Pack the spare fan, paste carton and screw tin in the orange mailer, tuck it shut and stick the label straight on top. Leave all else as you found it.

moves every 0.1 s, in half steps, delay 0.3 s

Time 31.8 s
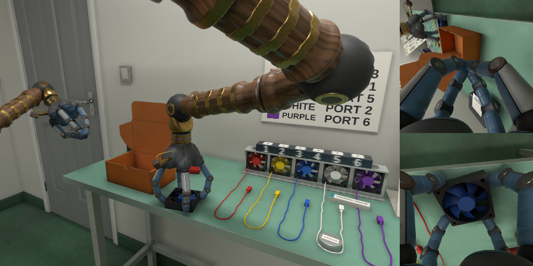C515 R486597428500600500481500598104t500438679i561500679m500562679r438500679e553500353 L383561488572557460430558458001t500512678i513502679m500491678r487502679e315550417

hold
Ri482500496m498482496r517499496 Lr504501498
hold
hold
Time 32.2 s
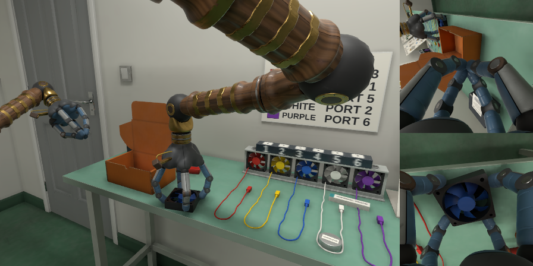C515 R486597428500600500481500598099t500441679i560500679m501560679r441500679e553500353 L383561488572557460430558458001t500512678i513502679m500491678r487502679e315550417

Lm499503498
hold
R499482498
R499452498
R491428505e508466512
R477420514502498499500e502460529
R463420528i482501496m499483496r517498496e490466546
R450424538503496497500e480470560
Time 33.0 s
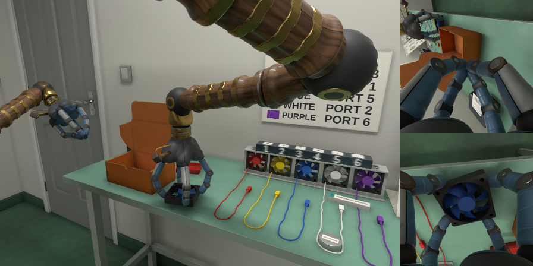C515 R486590428500600500481500598099t500441678i560500679m500560678r441500679e554498353 L383561488572557460430558458002t500512678i513502679m500491678r487502679e315550417

R438438549503496497500e468474572
R431458557504496499500e454484581
R427476565504496499500e446492582
R426492568506496498500e437500581
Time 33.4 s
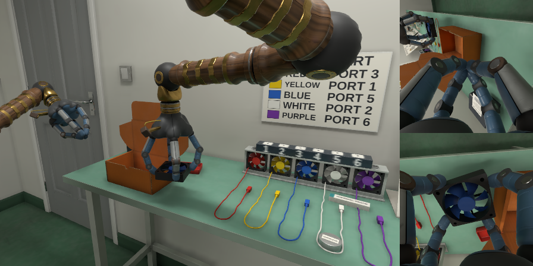C515 R477573436502600502479498598099t500441678i560500679m500559678r441500679e552490362 L383561488572557460430558458002t500512678i513502679m500491678r487502679e315550417

R426500568506496498500e431504576
R424502568504496499500e428502573
R425502570506496498500e426502568
R427502570506494498500e421502565
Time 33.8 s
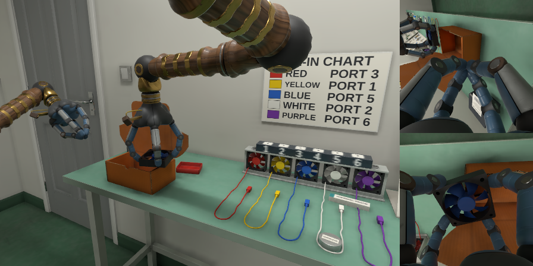C515 R461569451503600504476497597099t500441678i560500679m500559678r441500679e540487380 L383561488572557460430558458002t500512678i513502679m500491678r487502679e315550417

R444500551e440500546
R474498522504498501500
R499498503 Lr504500498
hold
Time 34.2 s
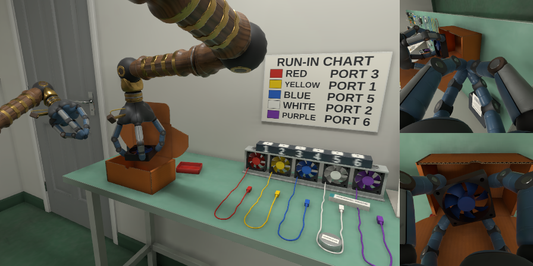C515 R444570466504600506473496596099t500441678i560500679m500559678r441500679e524487396 L383561488572557460430558458002t500512678i513502679m500491678r487502679e315550417

hold
hold
hold
Rr517497496
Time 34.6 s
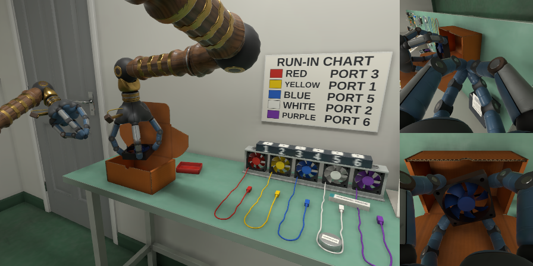C515 R443570468504600507472494596099t500441678i560500679m500559678r441500679e520487398 L383561488572557460430558458002t500512678i513502679m500491678r487502679e316550417

hold
hold
hold
hold
Rr516500496
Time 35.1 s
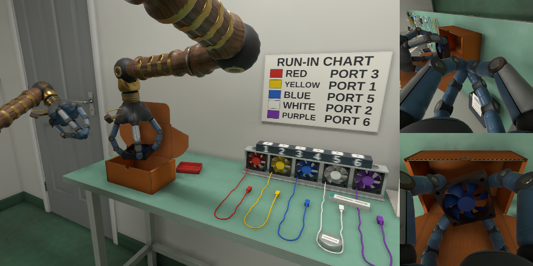C515 R443570468504600508472494596099t500441678i559500679m500559678r441499678e521487398 L383561488572557460430558458002t500512678i513502679m500491678r487502679e315550417

Lm499504499
hold
Lm499504498
hold
hold
hold
Ri483500496r516501497
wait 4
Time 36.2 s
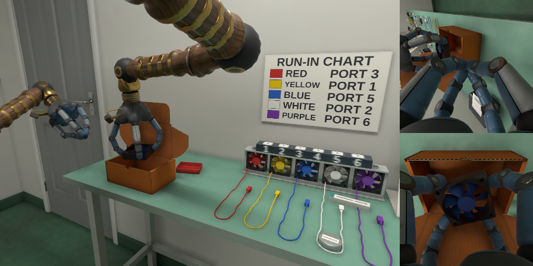C515 R443570468504600508472494596099t500441678i559500679m500560678r441499678e521487398 L383561488572557460430558458001t500512678i513502679m500491678r487502679e315550417

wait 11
Rm500483496r516502496
hold
hold
hold
hold
hold
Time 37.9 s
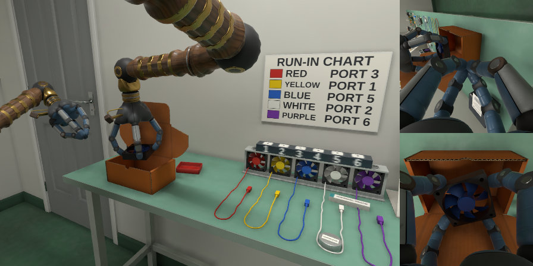C515 R443570468504600508472494596098t500441678i559500678m501560678r441499678e521487398 L383561488572557460430558458001t500512678i513502679m500491678r487502679e315550417

hold
hold
Ri483502496r516500497
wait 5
Lt500498499
hold
hold
hold
hold
Ri483503496m498483496
hold
R501510497
R501526497
R503540497
R504548499
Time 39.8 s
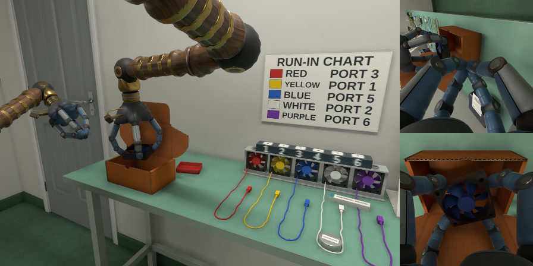C515 R443570468504600508472494596098t500441678i559501678m500560678r441499679e521487398 L383561488572557460430558458001t500512678i513502679m500491678r487502679e315550417

R504550501e487522500
R503548501e487520500
R503544501i484500496r517501496e487522500
R500536500e489520499
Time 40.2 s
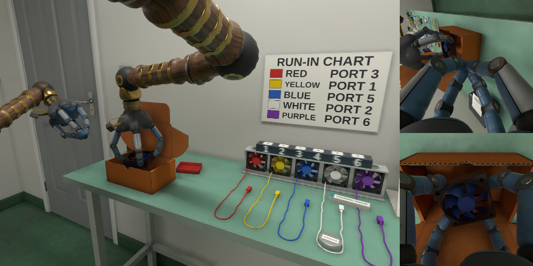C515 R443579468504600507472494596098t500441678i558501678m500560678r441499679e519492397 L383561488572557460430558458001t500512678i513502679m500491678r487502679e315550417

R502528499e490512501
R501526497t500510498i486500497m498484497r515501497e491514499
R501516497t500504499i494500499m499493499r507501499
R501506497t500499500i501500500m500501500r499500500
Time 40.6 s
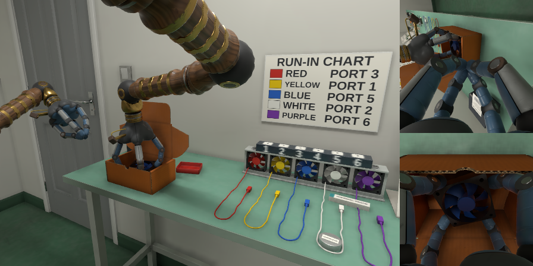C515 R444589469504600507472494596098t500441678i558501678m500559678r441499679e517496397 L383561488572557460430558458001t500512678i513502679m500491678r487502679e315551417

R501500497t500499500
Rt500498500i501500500m500501500r498500500
Rt500498500i502500500m500502500r498500500
hold
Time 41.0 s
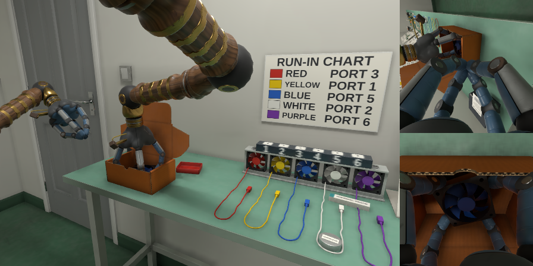C515 R444592469504600507472494596100t500440678i559501678m500560679r440499679e517498396 L383561488572557460430558458001t500512678i513502679m500491678r487502679e315550417

Rt500498500
Rr498500500
Ri502500500m500502500
hold
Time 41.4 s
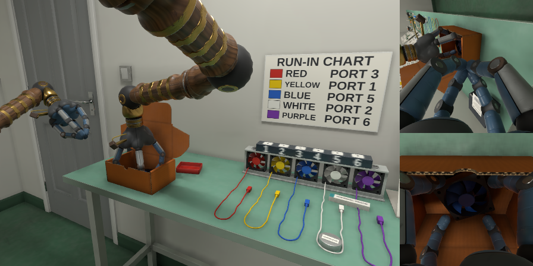C515 R444593469504600507472494596103t500439678i561502678m501562679r439499679e516498396 L383561488572557460430558458001t500512678i513502679m500491678r487502679e315550417

hold
Rt500498500i502499500r498501500
Rm499501500
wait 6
Rt500500499
Rt500500499
Rt500499500m499501499r499501499
Rt500499500
Rt500499501
Rt500500501
Ri500500499
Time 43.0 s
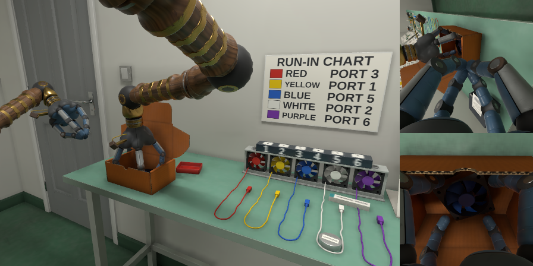C515 R444593469504600507472494596105t500438678i562501678m500563678r438499678e516498396 L383561488572557460430558458001t500512678i513502679m500491678r487502679e315550417

hold
Rm500501501r500500501
hold
Ri502499501
Lm500503498
Rm500499500
Lr504501497
hold
Rm500499500
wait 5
Ri499500500
hold
hold
hold
Rt500501499
hold
Rr501500500
hold
Rt500499500
hold
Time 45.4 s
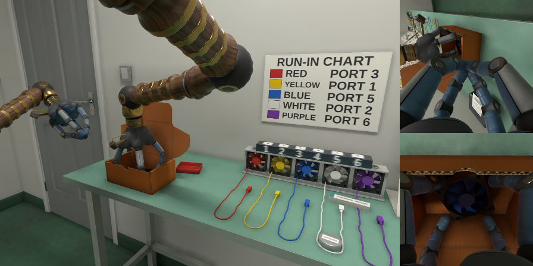C515 R444593469504600507472494596104t500439678i561501678m500563679r438500679e517498396 L383561488572557460430558458001t500512678i513502679m500492679r487502678e315550417

Lm500504499
Rt500499501
Rt500498501i501500500 Lm500504498
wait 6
Rt500500499i500499499
Rm500500499
hold
hold
Ri502500500
Rr499500499
Ri502500501r499500500
Rm499502501
Rt500500501r499500500
hold
Ri501499500 Lm501504498
hold
hold
hold
Ri500499500
hold
Rm500499500
hold
Rm500499499
hold
Lm500504498
R501492497
R501486496t500502500i499499500m499499500r501500500
R499484496t500507501i493499501m500493501r507501501
R499486496t500512500i489499500m500489501r512501500
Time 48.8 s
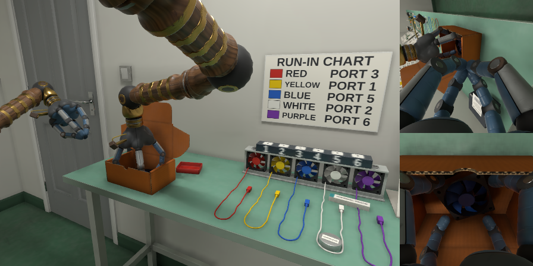C515 R444593469504600507472494596104t500438679i562501678m500562678r438499678e517498396 L383561488572557460430558458001t500512678i513502679m500492678r487502678e315550417

R499484496t500512500i488500500m500489501r512500500
R501480496t500506500i495500500m500495500r505500500
R501468496t500504500i495500500m500495500r505500500
R499450492t500502499m500496499r503500499e506476506
